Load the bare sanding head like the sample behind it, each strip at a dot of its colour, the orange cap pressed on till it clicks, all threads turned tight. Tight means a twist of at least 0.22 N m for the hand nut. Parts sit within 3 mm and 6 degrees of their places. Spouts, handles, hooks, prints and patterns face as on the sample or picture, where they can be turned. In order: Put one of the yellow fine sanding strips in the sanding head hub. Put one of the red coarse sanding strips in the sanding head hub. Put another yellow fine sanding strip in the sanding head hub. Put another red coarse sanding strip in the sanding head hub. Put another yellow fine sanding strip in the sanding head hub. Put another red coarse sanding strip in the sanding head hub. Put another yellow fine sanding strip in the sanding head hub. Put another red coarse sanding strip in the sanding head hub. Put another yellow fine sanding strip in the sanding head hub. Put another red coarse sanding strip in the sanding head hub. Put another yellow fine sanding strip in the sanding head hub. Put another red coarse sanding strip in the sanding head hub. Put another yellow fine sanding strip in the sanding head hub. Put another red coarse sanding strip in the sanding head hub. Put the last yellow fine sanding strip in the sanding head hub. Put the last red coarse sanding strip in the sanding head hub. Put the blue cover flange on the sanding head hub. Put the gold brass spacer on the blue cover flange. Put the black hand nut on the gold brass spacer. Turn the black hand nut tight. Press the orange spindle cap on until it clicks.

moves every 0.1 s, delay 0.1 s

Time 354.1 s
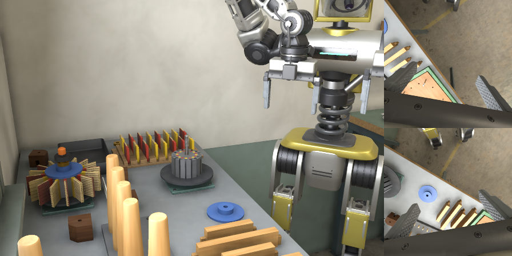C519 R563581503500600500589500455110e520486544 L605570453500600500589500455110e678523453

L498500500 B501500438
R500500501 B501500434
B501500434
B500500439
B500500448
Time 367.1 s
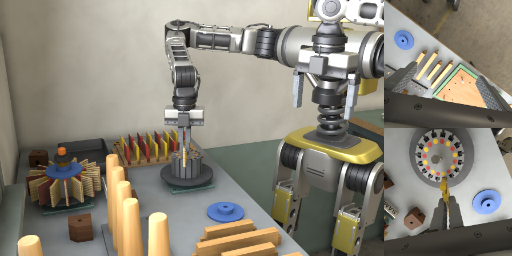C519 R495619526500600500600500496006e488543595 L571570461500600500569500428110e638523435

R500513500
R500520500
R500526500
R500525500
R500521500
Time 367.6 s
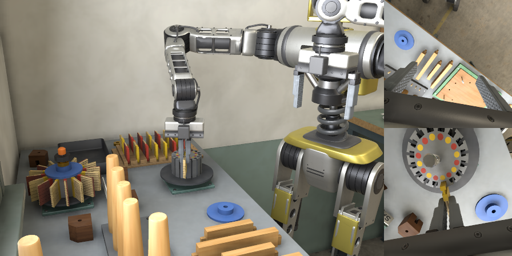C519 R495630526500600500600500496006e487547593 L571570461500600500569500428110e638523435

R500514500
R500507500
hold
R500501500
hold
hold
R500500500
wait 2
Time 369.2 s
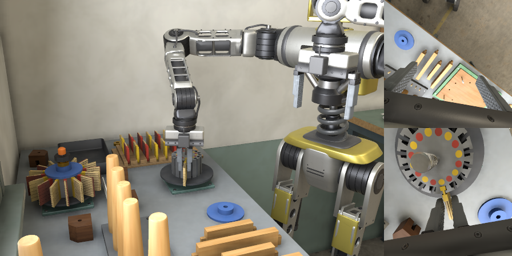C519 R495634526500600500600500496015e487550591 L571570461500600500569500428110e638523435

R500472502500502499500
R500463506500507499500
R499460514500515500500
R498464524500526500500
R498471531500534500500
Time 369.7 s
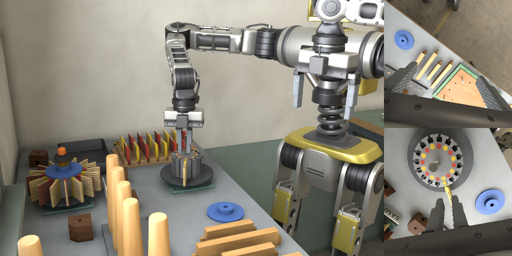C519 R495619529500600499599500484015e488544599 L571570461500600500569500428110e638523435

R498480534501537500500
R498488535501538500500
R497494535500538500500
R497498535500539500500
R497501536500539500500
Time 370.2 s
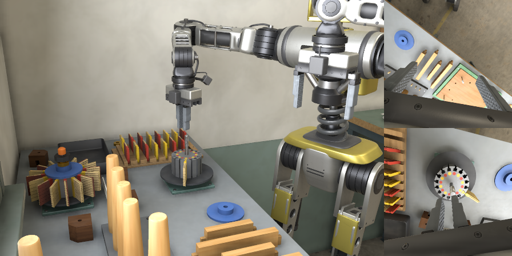C519 R493608547499600499565500424015e495544620 L571570461500600500569500428110e638524435

R498503535500538500500
R498505535501538499500
R497507536501539499500
R498510536500539500500
R498512535500538500500e530512525
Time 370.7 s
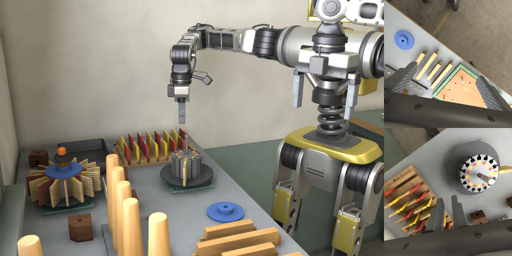C519 R492610567500600500496500400015e508550638 L571570461500600500569500428110e638523435

R497514535501538500500e529514522
R497516535501539500500
R498520535500539500500
R498524534500537500500
R498528532501534500500e523505512
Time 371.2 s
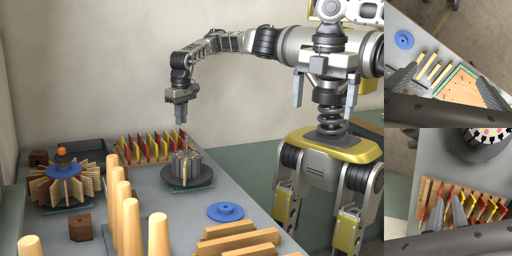C519 R490619587500600500429500429015e525556650 L571570461500600500569500428110e638523435

R498530526501528500500e515504507
R499527515500517500500e507503503
R499520507500507501500
R499510502
R500502500500500500500
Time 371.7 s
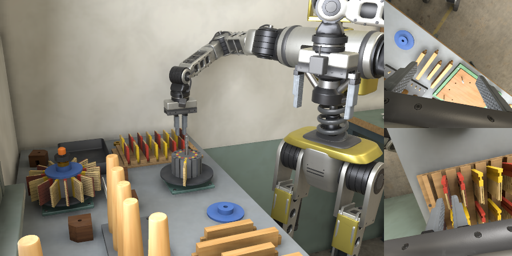C519 R489633599500600500406500466015e531557653 L571570461500600500569500428110e638523435

hold
hold
R501502500
R501506501
R501512501
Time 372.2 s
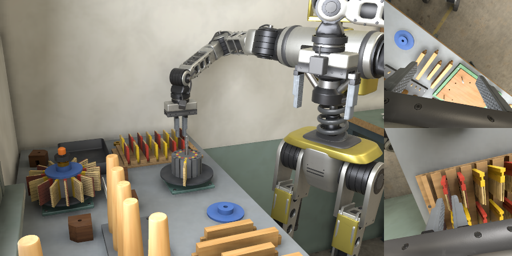C519 R489635599500600500406500466015e531557653 L571570461500600500569500428110e638523435

R500516500e490493496
R500513500e488489495
R500508500e492491497
hold
R500501499500500499485
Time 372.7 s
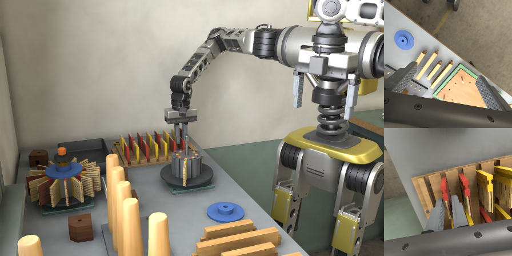C519 R490641599500600500406500465015e527553651 L571570461500600500569500428110e638523435

hold
R500500500500500500500
hold
R500498500
R500486500
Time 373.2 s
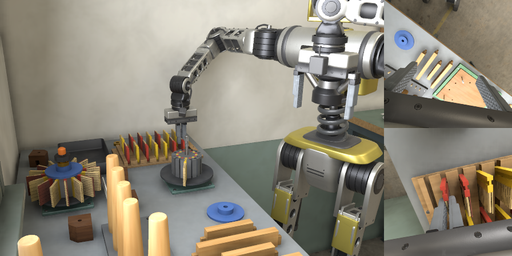C519 R490641599500600500406500465006e527553651 L571570461500600500569500428110e638524435

R500473500
R501469498500498500500
R500471494500494500500
R499472483500484500500
R499471472500474500500
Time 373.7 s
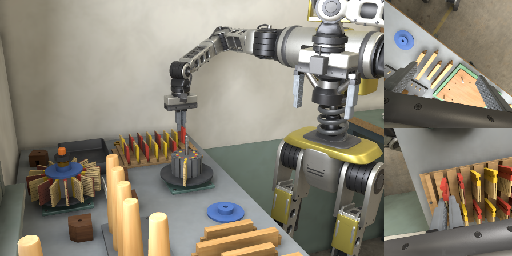C519 R490627597500600500409500459006e531553653 L571570461500600500569500428110e638524435

R499471464500467500500
R499472460500462499500
R498474459500460499500
R498476459500461500500
R499479458500461500500
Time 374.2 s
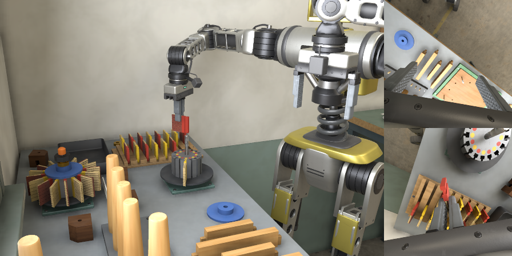C519 R489611576500600501456501410006e516551645 L571570461500600500569500428110e638524435

R499481458500461500500
R499483459499461500500
R499484459499460500500e475488464
R499487459500460500500
R498489459500461500500
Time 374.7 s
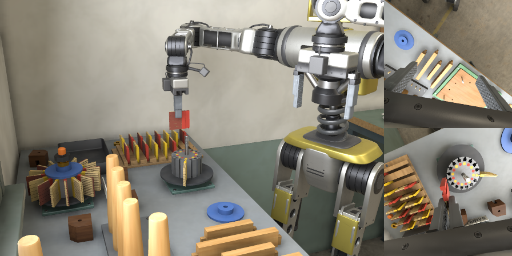C519 R489601553500600500530501405006e499546626 L571570461500600500569500428110e638523435

R499495459500461500500
R499500460499461500500
R499508464499465500500
R499518470499472500500e492499471
R499528481500482500500e494504480
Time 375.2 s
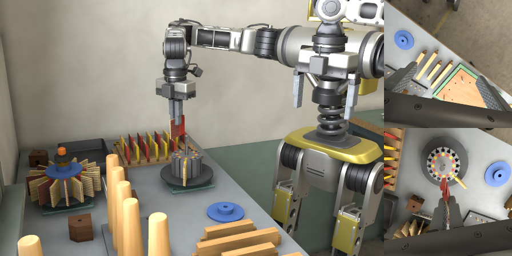C519 R488602531500600500585500447006e490543605 L571570461500600500569500428110e638523435

R499534492500491500500
R500534498
R500528500
R500515500
hold
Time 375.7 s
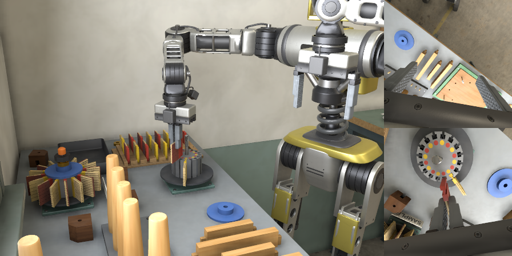C519 R488618528500600500591500458006e488548598 L571570461500600500569500428110e638523435

hold
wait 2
R499503500
R498506500499500501500
R499510500
R500513500
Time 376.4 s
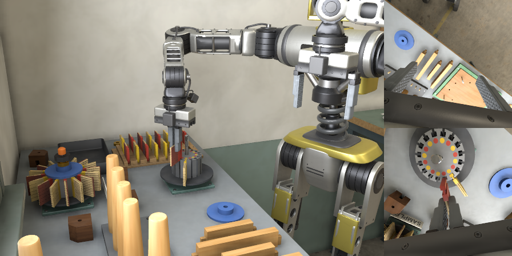C519 R488620528499600499591501458006e488548598 L571570461500600500569500428110e638523435

R500520500
R500526500
R500525500
R500521500
R500514500
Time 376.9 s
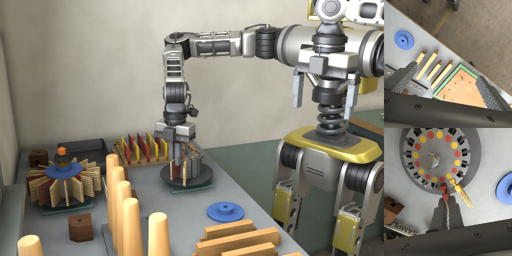C519 R488632528499600500591500458006e488553596 L571570461500600500569500428110e638523435

R500508500
hold
hold
R500500500 L500498500
hold
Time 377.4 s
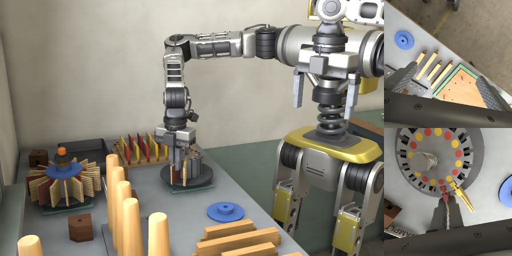C519 R488634528499600499591501458006e488554596 L571570461500600500569500428110e638523435

hold
hold
R500500500500500500510
R500500500500500500509
hold
hold
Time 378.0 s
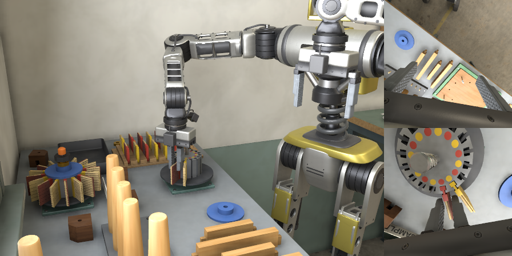C519 R488634528499600499591501458015e488554596 L571569461500600500569500428110e638523435

R500496500
R500486500
R499479502500502500500
R499481506500507500500
R497487513500514500500
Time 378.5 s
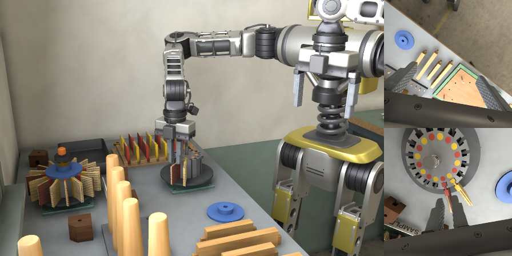C519 R488628528499600499589501455015e488553597 L571569461500600500569500428110e638523435

R495491523500523499500
R493493530500531499500
R493496534500535500500
R493499536500537500500
R493501536500537500500
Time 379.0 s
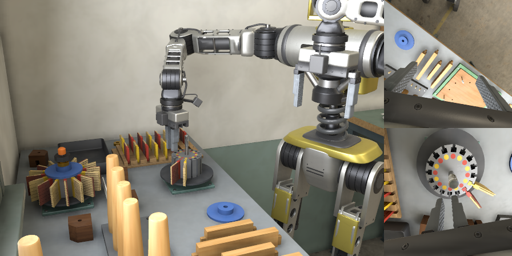C519 R484624543499600499554500416015e492551611 L571569461500600500569500428110e638523435

R492502536501537500500
R492502536501537500500
R492503535500537500500
R492504535500537500500
R493504536500537500500
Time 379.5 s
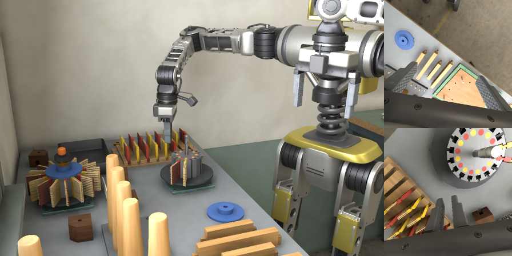C519 R480625563499600500486500401015e500550628 L571569461500600500569500428110e638523435

R493505536500537500500
R493506536500537500500
R492507535500537500500
R492508534500535500500
R493508532501532500500e514501513 Le499500500
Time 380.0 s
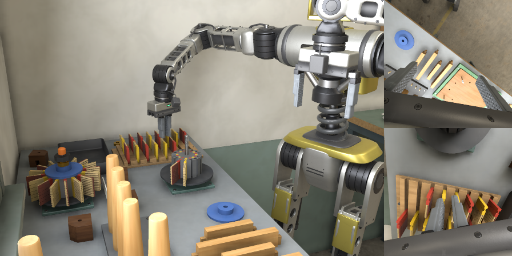C519 R476629583500600500424500434015e510549640 L571569461500600500569500428110e638523435

R495509527501527500500
R496510516500518500500
R498509509500509500500
R499504503500503500500
R500501501
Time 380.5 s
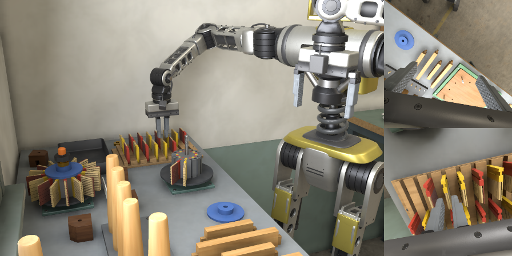C519 R473633593500600501406500466015e515549644 L571569461500600500569500428110e638523435

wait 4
R500501499
R500502498
hold
hold
hold
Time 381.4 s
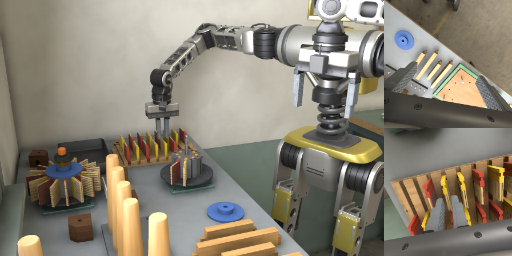C519 R473634593500600501406500466015e515549644 L571569461500600500569500428110e638523435

R501503501
R501507502500501500500
R500512501
R500516500
R500513500
R500508500
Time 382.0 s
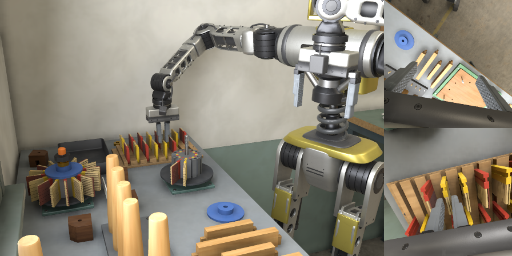C519 R474639593500600501406500466015e513549642 L571569461500600500569500428110e638523435

hold
R500501500500500500485
R500500500
hold
hold
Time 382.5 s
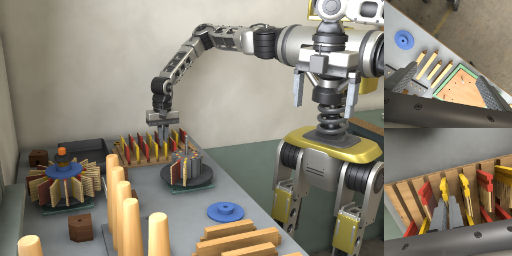C519 R474641593500600501406500466006e512549642 L571569461500600500569500428110e638523435

R500498500
R500487500
R500474500
R500471498500498500500
R501474495500495500500
R502477485500487499500
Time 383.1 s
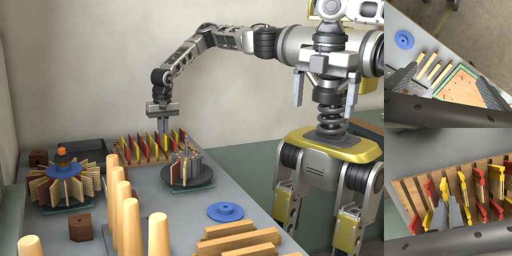C519 R474632593500600500406500465006e516548644 L571569461500600500569500428110e638523435

R503480475500478499500
R504483467500470500500
R505486461500464500500
R505488459500462500500
R506490459499463500500
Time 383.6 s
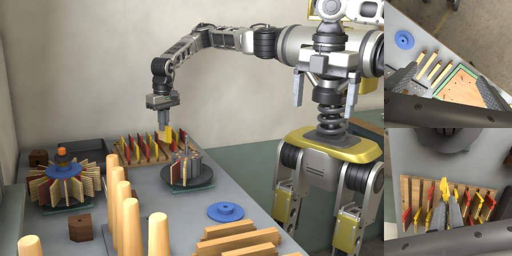C519 R476621578500600501432501427006e510549639 L571569461500600500569500428110e638523435

R506492459499463500500
R506493460500462500500e478499471
R505494460500462500500
R505495459500463500500
R506497459500463500500
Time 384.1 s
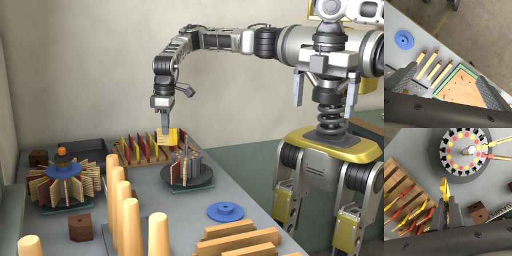C519 R479617556500600500498500400006e498549624 L571569461500600500569500428110e638523435

R505497460499463500500
R505499464499466500500
R504502469500471500500e490498470
R503506479500480500500
R502507489500490500500
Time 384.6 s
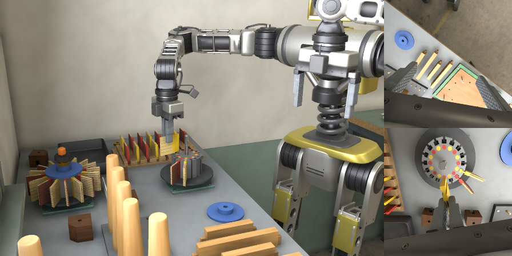C519 R482616535500600500560500420006e490549606 L571569461500600500569500428110e638523435

R501506496500496500500
hold
hold
hold
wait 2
R499499501
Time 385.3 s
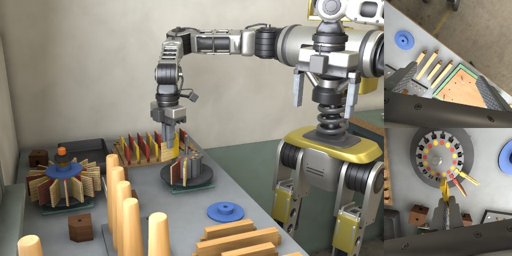C519 R483618532500600500567500426006e489550603 L571569461500600500569500428110e638523435

hold
hold
R500500500
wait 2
R500501499
R499502498499499500500
R499504498
R500505499
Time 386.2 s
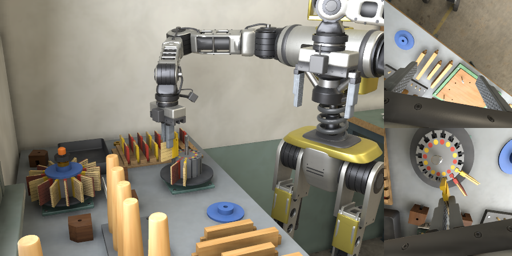C519 R482619532500600500568500426006e489550603 L571569461500600500569500428110e638523435

R501509500
R500513500
R500520500
R500525500
R500525500
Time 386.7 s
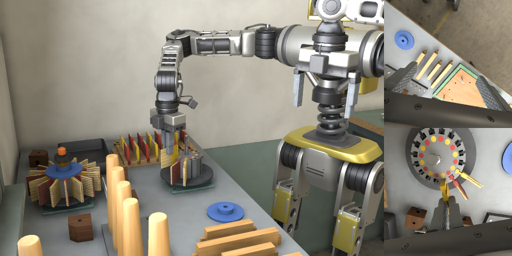C519 R482625532500600499568500426006e489552602 L571569461500600500569500428110e638523435

R500521500
R500514500
R500507500
R500503500
hold
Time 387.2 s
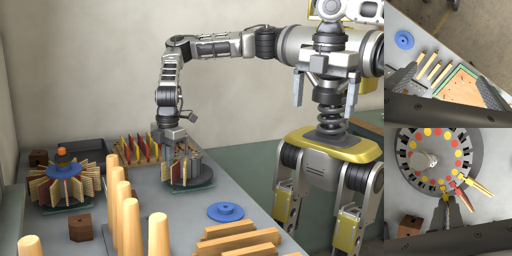C519 R482634532500600499568500426006e489556600 L571569461500600500569500428110e638523435

L499500500
hold
R500500500 L499497500
hold
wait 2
R500500500500500500510
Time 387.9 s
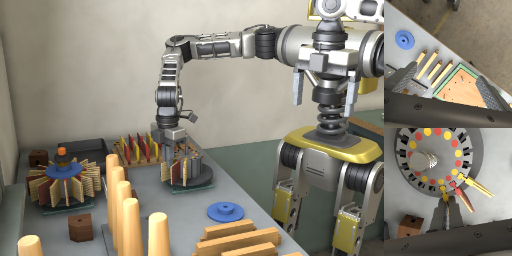C519 R482634532500600499568500426006e489556600 L571569461500600500569500428110e638523435

R500500500500500500509
hold
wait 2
R500491500
R500482501
R500481506500505500500
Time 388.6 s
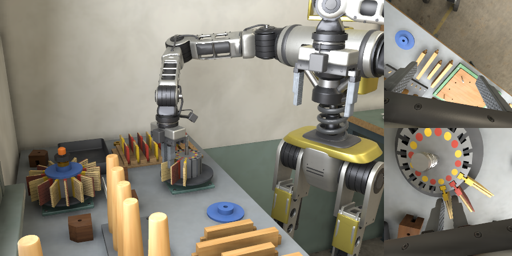C519 R482633532500600499568500426015e489555600 L571569461500600500569500428110e638523435

R500484513500512500500
R499489525500522500500
R499493536500532500500
R500496543500538499500
R500499545500539499500
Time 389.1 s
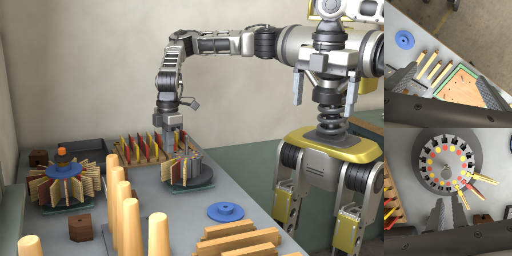C519 R482625542499600499540500408015e492552612 L571569461500600500569500428110e638523435

R500502545500540500500
R500504545501540500500
R500505545501540500500
R500505545500540500500
R500507546500540500500
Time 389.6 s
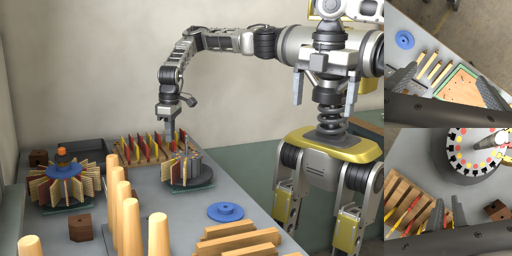C519 R482626567499600500466500406015e504550633 L571569461500600500569500428110e638523435

R500508545500540500500
R500509542500537500500e525496522
R500510539500534499500e522499518
R499511528500525500500
R500511516500514500500
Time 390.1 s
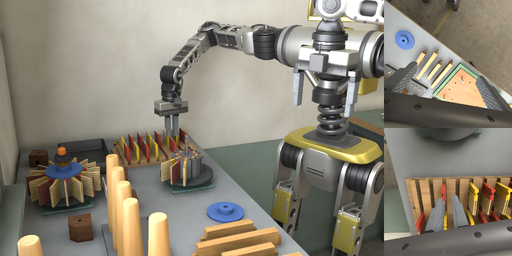C519 R482631591500600500412500453015e519548647 L571569461500600500569500428110e638523435

R500508508501506500500 L500501499
hold
R500500500500500500500
hold
R500500499
R500502499
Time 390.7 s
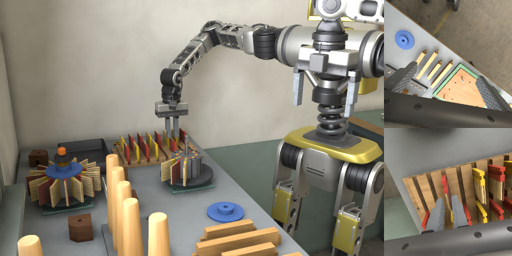C519 R481634596500600500406500466015e521547648 L571569461500600500569500428110e638523435

R501504499500500499500
R501510500
R500516500
R500514500
R500509500
